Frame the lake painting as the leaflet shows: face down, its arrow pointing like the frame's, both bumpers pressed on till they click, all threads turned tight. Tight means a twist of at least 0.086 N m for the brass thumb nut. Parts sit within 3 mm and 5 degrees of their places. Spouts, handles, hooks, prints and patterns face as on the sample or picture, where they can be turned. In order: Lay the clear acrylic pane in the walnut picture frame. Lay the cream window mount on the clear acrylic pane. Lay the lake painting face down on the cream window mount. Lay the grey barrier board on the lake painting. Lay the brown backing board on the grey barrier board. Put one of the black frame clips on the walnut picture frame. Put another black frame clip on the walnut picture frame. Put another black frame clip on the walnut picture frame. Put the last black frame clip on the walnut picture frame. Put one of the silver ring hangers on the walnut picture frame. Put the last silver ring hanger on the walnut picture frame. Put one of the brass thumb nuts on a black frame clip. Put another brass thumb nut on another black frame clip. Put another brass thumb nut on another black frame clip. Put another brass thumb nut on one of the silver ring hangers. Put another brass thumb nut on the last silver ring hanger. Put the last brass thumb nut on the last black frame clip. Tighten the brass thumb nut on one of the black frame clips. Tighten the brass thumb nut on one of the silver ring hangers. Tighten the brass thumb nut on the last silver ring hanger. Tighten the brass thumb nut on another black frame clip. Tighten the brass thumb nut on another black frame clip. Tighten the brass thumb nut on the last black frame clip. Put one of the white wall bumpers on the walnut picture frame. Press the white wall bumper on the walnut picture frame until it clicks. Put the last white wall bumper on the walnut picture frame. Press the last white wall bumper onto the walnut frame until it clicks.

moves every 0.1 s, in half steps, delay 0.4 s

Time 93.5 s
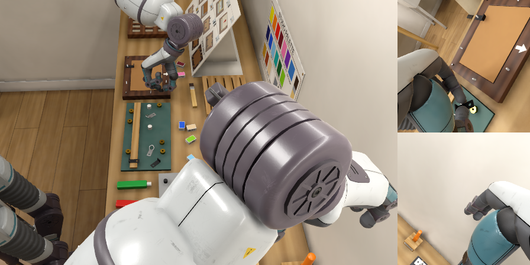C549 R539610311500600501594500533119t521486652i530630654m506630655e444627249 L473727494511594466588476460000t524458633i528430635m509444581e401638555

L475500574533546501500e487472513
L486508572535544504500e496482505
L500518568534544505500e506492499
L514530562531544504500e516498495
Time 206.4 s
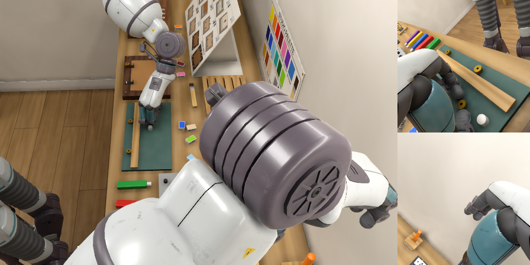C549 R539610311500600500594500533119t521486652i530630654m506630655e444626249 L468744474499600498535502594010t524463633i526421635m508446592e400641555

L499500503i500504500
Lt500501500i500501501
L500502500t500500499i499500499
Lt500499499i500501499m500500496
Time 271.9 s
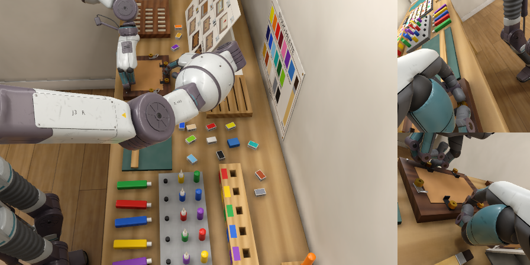C549 R496741516483598514425478563000t544596617i540636650m507550580e473669404 L444740510501600498495502600001t526458633i527427635m509445579e358628569

L503506501501526502500
hold
L502506503
hold
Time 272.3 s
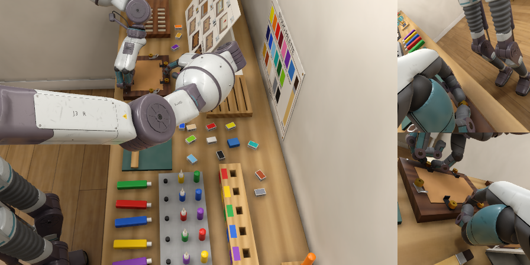C549 R496742516482598513425478563000t544596617i540637649m507550580e474670403 L444740510500600498530502595001t527457633i527427635m509444579e368630568

L504502502500500500500
hold
hold
hold
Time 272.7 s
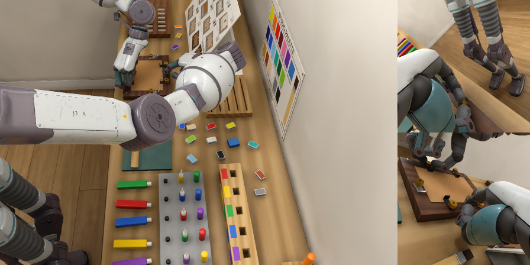C549 R496742516483598513425478563000t544596617i540637650m507550580e474670403 L444740510500600498533502594001t527457633i527428635m509444578e369630568

Ri496468506 Lt498489495i502512494
Lt499496498i500505498
Lt500501500i500499500
hold
Lt500501500
Lt500501500i500499500
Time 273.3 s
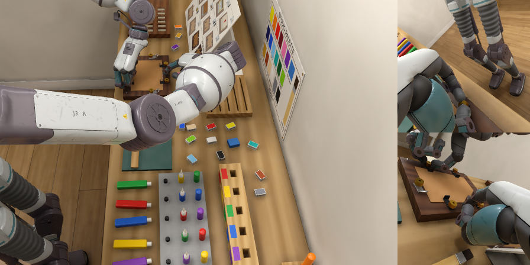C549 R496741516483598513425478563000t544596617i540636650m507550580e474670403 L444740510500600499533501594001t526457633i527428636m509444578e369630568

Lt500503500i500497500
Lt500504500
Lt500503500
Ri496469507 Lt499501500i499499499m500501506
Lt498500500m500502509
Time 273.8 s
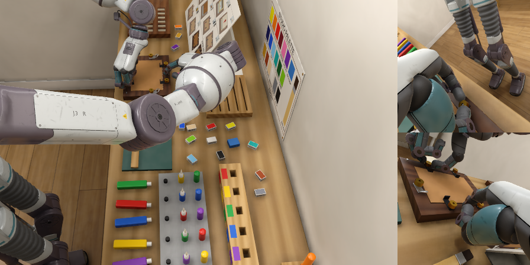C549 R496741516483598513425478563000t544596617i540636649m507550580e474670403 L444740510500600499533501594004t527459633i527425636m509444578e369630568

L501496502i499499500m500501510
R507538493 L501490502499498503500m500500508
L503488505499482503500m500500506
L505490509498462501500
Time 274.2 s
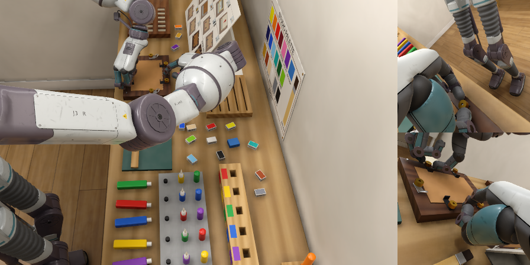C549 R496742516483598513425478563000t544596617i540636650m507550580e474670403 L444740510500600499533501594007t526461633i526423635m509445583e369630568

L505494511500446500500
L506500513500434500500
L507502512499428498500
Ri497469506 L507504512499426498500
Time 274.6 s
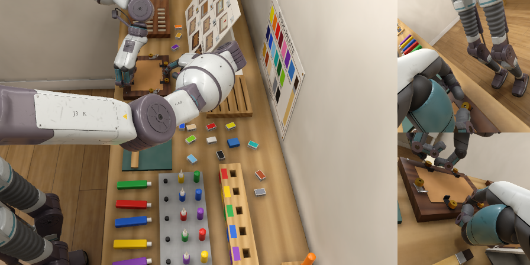C549 R496742516483598513425478563000t544596617i540637649m507550580e474670403 L445737510499600498520502598007t525461633i526422636m509446592e364628568

L507502512499426498500
L506504510499428498500
L506504510499438498500
L505502509499450498500
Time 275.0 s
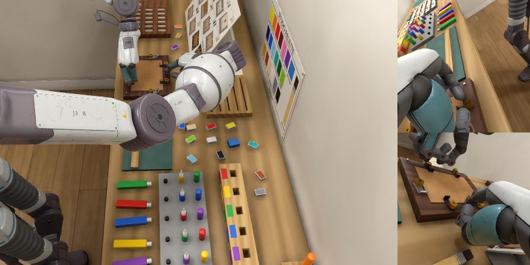C549 R496741516483598513425478563000t544596617i540636650m507550580e474670403 L446736512500600499468501595007t525461633i526422636m509446592e351624570

L505500504498470497500e488486500
L504502502499488498500
L504504502
hold
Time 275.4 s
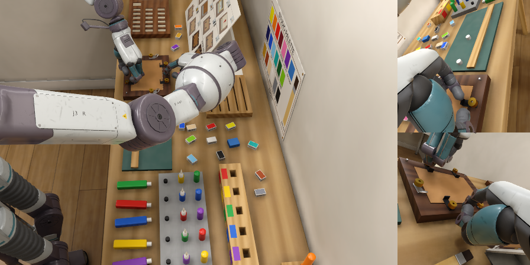C549 R496741516483598513425478563000t544596617i540635650m507550580e474670403 L446736514500600499429501570007t525461633i526422636m509446592e343621570

hold
hold
Ri497470507 L511498498
L519494493
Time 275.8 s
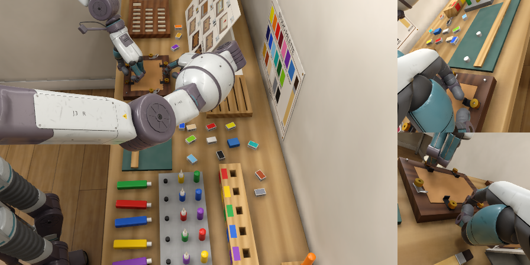C549 R496741516483598513425478563000t544596617i540636650m507550580e474670403 L446736514501600499425502566007t525461633i526422636m509446592e343619570

L536490485500502500500
L548490480
L561492474498502501500
L568500470
L565510472500502500500
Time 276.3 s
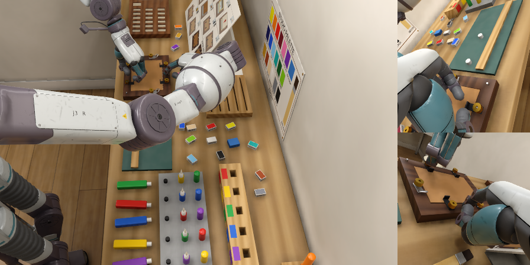C549 R496741516483598513425478563000t544596617i540636650m507550580e474670403 L450735512501600499426502567007t525461633i526422636m509446592e345620570

Ri496470506 L554516476
L539514483500502500500
L525512492
hold
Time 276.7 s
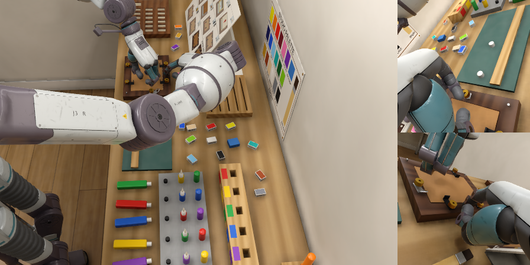C549 R496742516483598513425478563000t544596617i541636650m507550580e474670403 L463734505501600499427502568007t525461633i526422636m509446592e358625570

L506506501
hold
hold
L506504501500520500500t500502501i500498500
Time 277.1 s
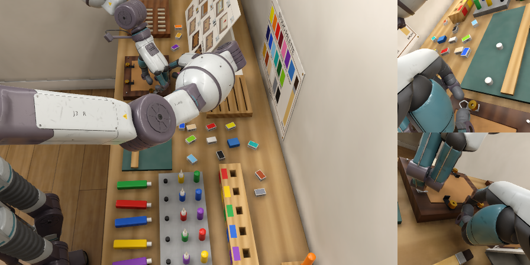C549 R496742516483598513425478563000t544596617i540636649m507550580e474670403 L469736502501600499427501569007t525461633i526422636m509446592e364627569

L510504501500540500500t500503501i500497500
Ri497470507 L515504498500554500500
L516504495498560501500
L516504495498560501500
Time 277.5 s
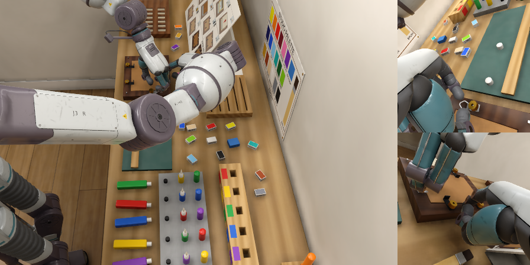C549 R496741516483598513425478563000t544596617i540636649m507550580e474670403 L469736502501600499431502573007t525462633i526422636m509446592e365628569

L515506498499554503500e557514486
L511516498501534502500
L507522500501514502500
L500524500
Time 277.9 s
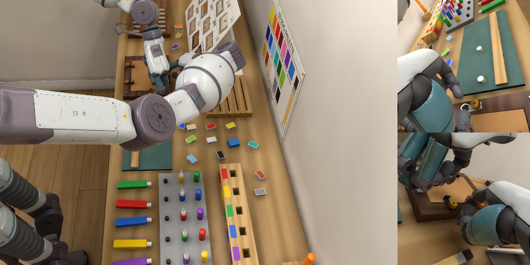C549 R496742516483598513425478563000t544596617i540637649m507550580e474670403 L471736501502600498468502595011t525464634i526419636m509446592e374632566

L503518501
L505512497
L505506492500502500500
L503502493500510500500
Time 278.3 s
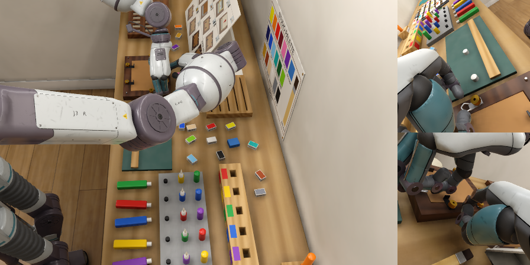C549 R496742516483598513425478563000t544596617i540637649m507550580e474670403 L472740500500600498483502599011t525464634i526419636m509446592e380634564

L503500498498516501500
Ri496469506 L504494502498512501500
L503490505t499497500i500502500
L501484506501492502500t499497499i500502499
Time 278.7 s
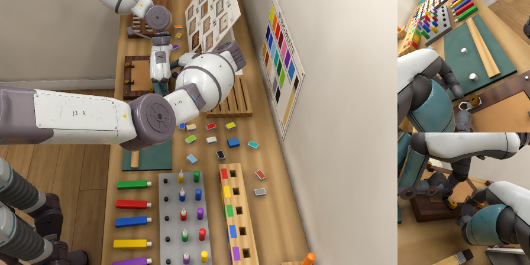C549 R496741516483598513425478563000t544596617i540636650m507550580e474670403 L472741499501600498487502599011t525464634i526419636m509446592e381635564

L498484508501480502500t500492497i501506497m500500498
L495490510500462500500t500501500i500501500m500500501
L491500512498444501500t501497499i501505499m500500499
L491504515497438499500t501493497i501508497m500500496
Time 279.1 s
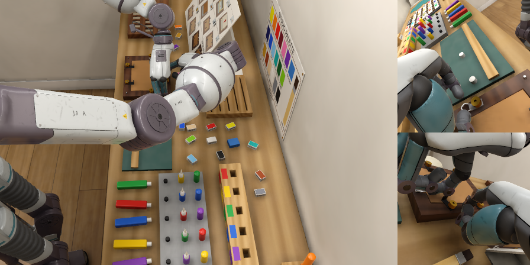C549 R496741516483598513425478563000t544596617i540636650m507550580e474670403 L472738499500600498489502599009t524462634i526421635m509446592e382634564

L492504517499438498500t500501501i500499501m500500501
L494504513500444500500
L496502509499454498500m500500503
L499502506499474498500
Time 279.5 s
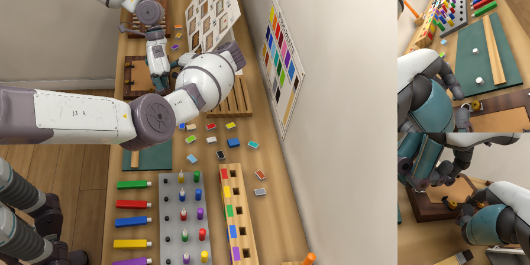C549 R496741516483598513425478563000t544596617i540636650m507550580e474670403 L470736501500600498454502589002t525458632i527426634m509446591e371630567

Ri497470507
L504504502500498500500e503494501
Ri497471507 L504506502
hold
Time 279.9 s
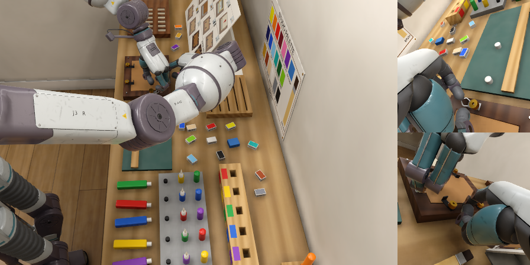C549 R496741516483598513425478563000t544596617i540636650m507550580e474670403 L469736503501600499428502569007t524461634i527422635m509446593e364627569

hold
hold
hold
L501504502
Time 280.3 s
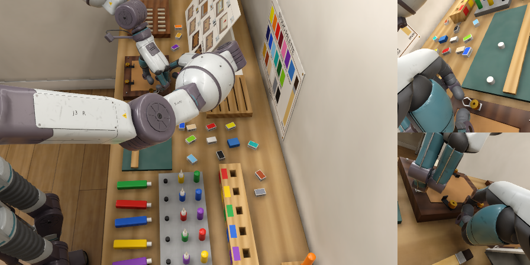C549 R496742516483598513425478563000t544596617i540637650m507550580e473669403 L469736503502600499427502568007t524461634i527422636m509446593e365626569

Ri497469506
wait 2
L506504501500520500500t500502500i499497500
L511504498500542500500t500503500
Ri497471506 L515504493498556501500
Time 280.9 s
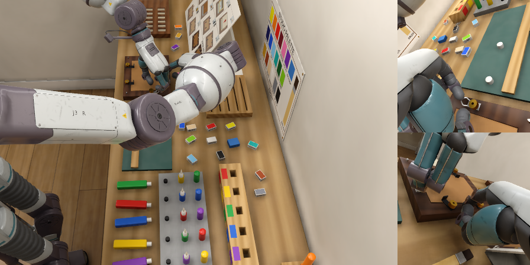C549 R496741516483598513425478563000t544596617i540636650m507550580e473669404 L469736503502600499427502569007t524461634i527422636m509446593e364626569

L514504492499562503500
L514502492501564502500
L514502492501564502500
L512508493499554503500
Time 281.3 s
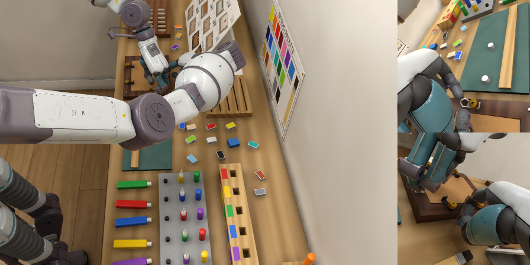C549 R496741516483598513425478563000t544596617i540635650m507550580e473669404 L470736502501600498448502585011t524464634i526420636m509446593e369628568

Ri496471506 L511514495499540503500
L507522500501522502500
L504526502
L501520506
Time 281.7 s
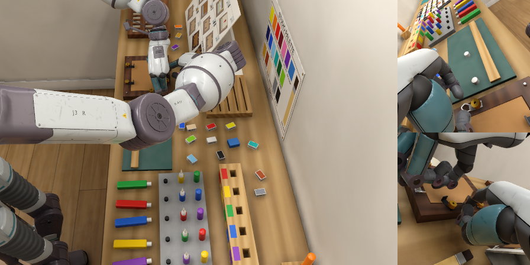C549 R496741516483598513425478563000t544596617i540636650m507550580e473669404 L472736500501600498490502600011t524464634i526419636m509446593e381633564

Ri497471507 L502512511
L503508512498494501500
L503508512498488501500t499503501
L502504511498488501500
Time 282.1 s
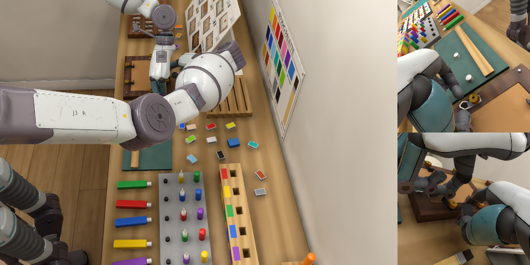C549 R496741516483598513425478563000t544596617i540636649m507550580e473669403 L472740500500600498500502600011t524464633i526419636m509446593e385635562

L503498505498490501500
L504488502t499503501
L504480502500492500500t500499500i500502500e489482509
L499484506500472500500t500498499i500502499e471478513
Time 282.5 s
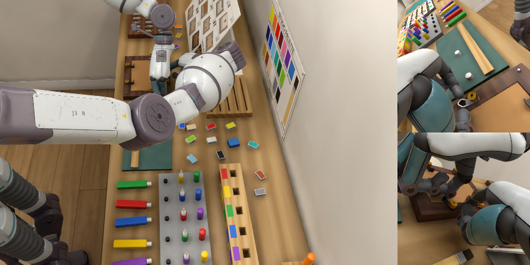C549 R496742516483598513425478563000t544596617i540637649m507550580e473669403 L472740501500600499494501600011t524464633i526419636m509446593e383635563

L493496507498452501500t501493497i501506497m500500498e451480516
L492500510499442498500t500497500i500502500m500499500
Ri496469507 L490502511499438498500t500499499i500502499
L491502508499442498500t501495498i501506498m500500498
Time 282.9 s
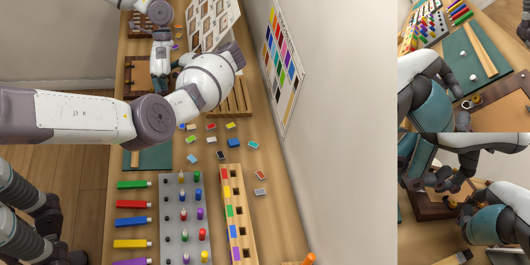C549 R496742516483598513425478563000t544596617i540637649m507550580e474670403 L472737501500600499483501598011t524465634i526421635m509446593e379632565

L494502506499452498500t500500501i500499501m500500501
L499502503497472499500t500499500i500502500m500501500
Lt499502502i499496502m500500502
L502504503500498500500
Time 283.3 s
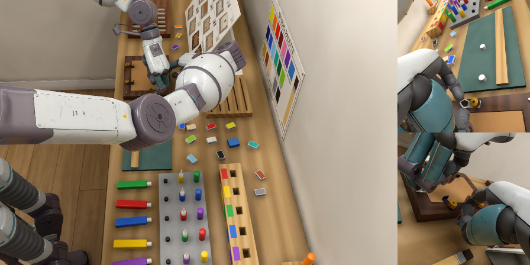C549 R496741516483598513425478563000t544596617i540636650m507550580e474670403 L469736503501600499442501582006t524461632i527424634m509445592e368627568

Ri497469506
hold
L504504502500504500500t500501500i500499500
L504504500500520500500t500504500i499496500
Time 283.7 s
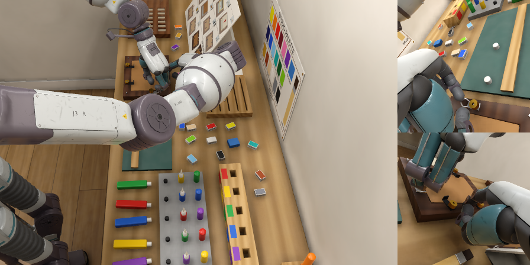C549 R496742516483598513425478563000t544596617i540637650m507550580e474670403 L469736503501600498432502574006t524461633i526424635m509446593e366626569

L510504496501538502500
L513504494499552503500
Ri497471506 L515506491498560501500i500499500
L516504492500562500500
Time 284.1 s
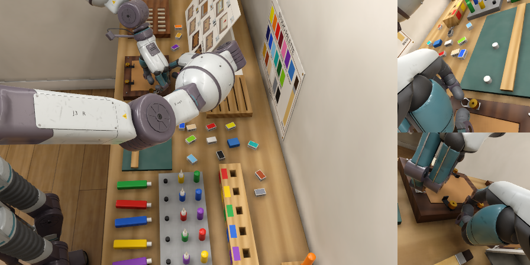C549 R496741516483598513425478563000t544596617i540635650m507550580e474670403 L469736503502600499437502578008t524462633i526422635m509446593e367626569

L515504493501560502500
L511510495499546503500e556510484
L510518496499528503500
L506522501501514502500
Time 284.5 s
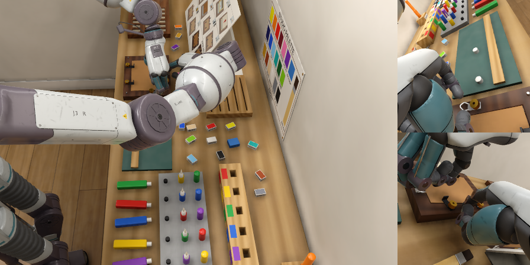C549 R496742516483598513425478563000t544596617i540636649m507550580e474670403 L471736501501600498475502597012t524464633i526419635m509446593e376631566

L502526503
L502518508
L502510511500498500500
Ri497471507 L501510513498490501500
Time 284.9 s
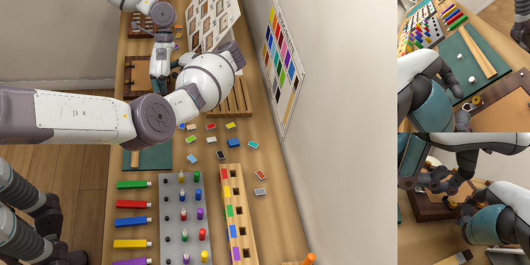C549 R496742516483598513425478563000t544596617i540636649m507550580e473669403 L472739500500600498499502600012t524464633i526419635m509446593e385634563

L501510513498482501500t500502501
L502508511498480501500t500503501
L501502506498484501500
L502490503t500503501
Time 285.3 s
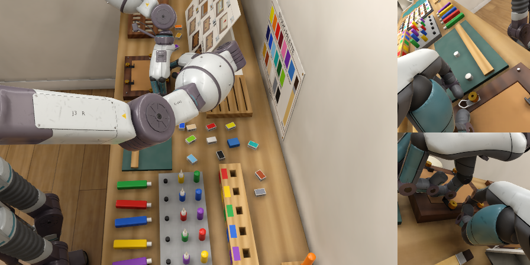C549 R496741516483598513425478563000t544596617i540636649m507550580e473669403 L472740501500600499496501600010t524463632i526419635m509446593e384634563

L504482502498494501500t500500501i500502500
L501484502498480501500t500499500i500501500
L496490505500462500500t500495499i500504499m500500499
L491496508499448498500t500499499i500501500m499500500
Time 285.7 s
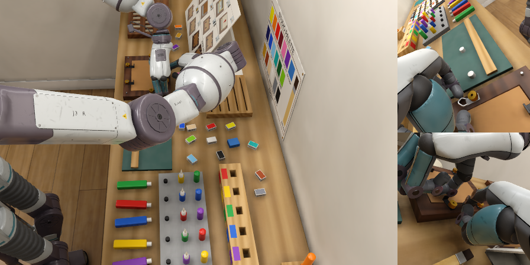C549 R496742516483598513425478563000t544596617i540637650m507550580e474670403 L472739502500600499486501599013t524465633i526419635m509446593e381633564

L491500508499442498500t500499500
L491504508500444500500t501496498i501505498m500500499
Ri496470506 L494504506499452498500t500501500i500501500m500500501
L497502502497472499500t500501500
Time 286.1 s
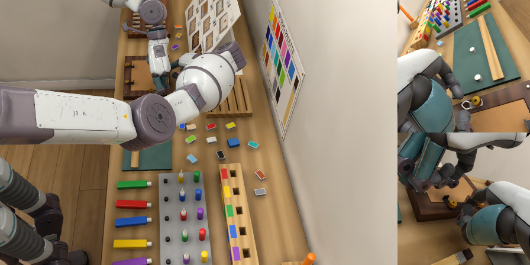C549 R496742516483598513425478563000t544596617i540637649m507550580e474669403 L471736502500600499461501592009t524463633i526422635m509446592e374629567

Lt500496499i501504499m500500498
L502504503t500500501i500499501m501500500
L502506503500500500500t500498500i500502500m500500499
Lt500501501i499497501m500500502
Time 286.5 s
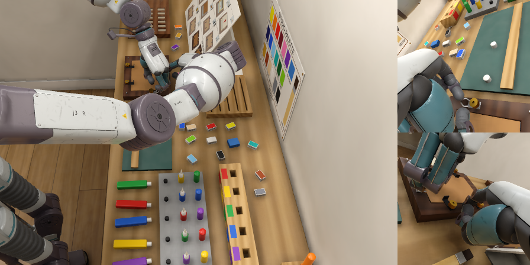C549 R496741516483598513425478563000t544596617i540636650m507550580e474670403 L469736503501600499433502574008t524463632i526423635m508446593e366626569

hold
L504502502500502500500t500502500i500497500m500500501
L503504501500516500500
L499506498500532500500i500498500
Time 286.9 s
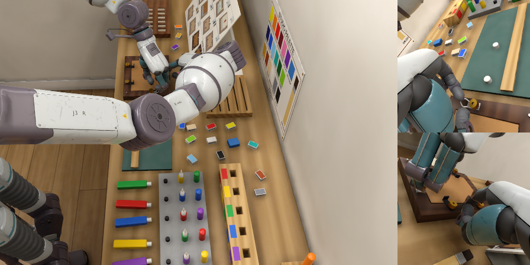C549 R496741516483598513425478563000t544596617i540636650m507550580e474670403 L469736503501600499432502573006t524461633i526424635m508446593e366626569

Ri497471506 L497506495500546500500e527510495
L496504490499558503500
L496506490499562503500
L498508492499558503500
L499512494501542502500
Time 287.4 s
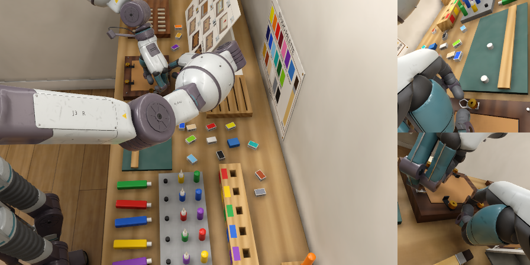C549 R496741516483598513425478563000t544596617i540636650m507550580e474670403 L468736502502600499445502584009t524463633i526421635m509446593e369627568

Ri497471507 L501516497501526502500
L501518502499512503500
L504514502
L510510513
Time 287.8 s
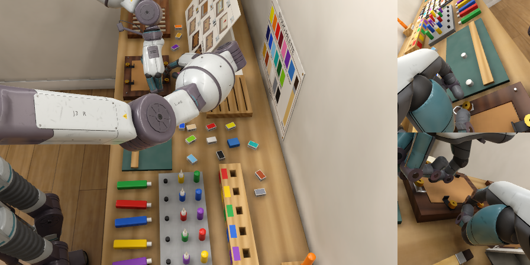C549 R496742516483598513425478563000t544596617i540636649m507550580e474670403 L467737500501600498485502599009t524463633i526421635m509446593e377631566

L514504519
Ri497470507 L505504516500500500500
L495504510
L485504509i500502500
